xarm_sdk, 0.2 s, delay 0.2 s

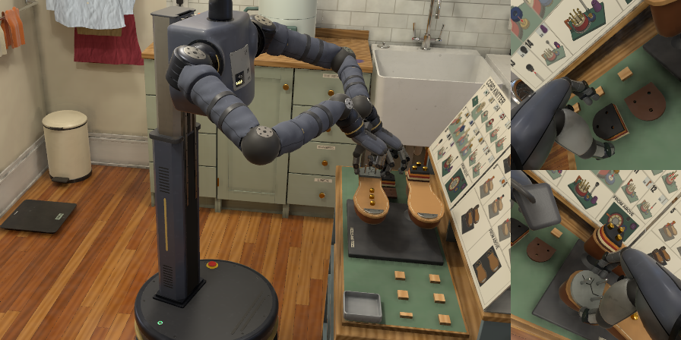R 550 -31 148, 0 0 -100, 95 30 0, 56, tips 15 11 124, 24 82 125, 6 81 125, -10 40 64, -21 40 58. L 560 175 71, 0 0 -100, -95 -30 0, 73, tips 15 -2 124, 24 -91 125, 6 -90 125, -10 -41 65, -22 -39 60. Base. Camera 877 -1618 923, -36 82 -44, 91 41 3
right.set_servo_cartesian([550.1, -30.7, 148.0, 180.0, 0.1, 107.4])
right.set_gripper_position(493)
right.move_thumb(15.4, 11.0, 124.1)
right.move_index(23.6, 81.8, 125.2)
right.move_middle(6.0, 81.4, 124.9)
right.move_ring(-9.9, 40.2, 64.4)
right.move_little(-21.4, 39.5, 58.0)
left.set_servo_cartesian([560.1, 174.9, 70.8, -179.8, -0.1, -72.5])
left.set_gripper_position(648)
left.move_thumb(14.9, -2.4, 124.4)
left.move_index(23.7, -90.8, 125.4)
left.move_middle(6.5, -90.4, 125.1)
left.move_ring(-9.9, -40.7, 65.4)
left.move_little(-21.6, -39.0, 59.7)
base.move(0.0, 0.0, 0.0)

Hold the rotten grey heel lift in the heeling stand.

right.set_servo_cartesian([550.0, -30.7, 152.5, 180.0, 0.1, 107.4])
right.set_gripper_position(353)
right.move_thumb(16.4, 35.3, 121.1)
right.move_index(22.5, 68.8, 124.3)
right.move_middle(5.9, 67.4, 122.9)
right.move_ring(-9.8, 40.1, 60.6)
right.move_little(-20.6, 40.0, 54.5)
left.set_servo_cartesian([560.0, 174.8, 70.9, -179.8, -0.1, -72.5])
left.move_thumb(15.0, -2.7, 124.4)
left.move_index(23.6, -91.0, 125.4)
left.move_middle(6.4, -90.5, 125.1)
left.move_ring(-9.9, -40.8, 65.3)
left.move_little(-21.2, -39.1, 59.2)
base.move(0.1, 0.0, 0.0)
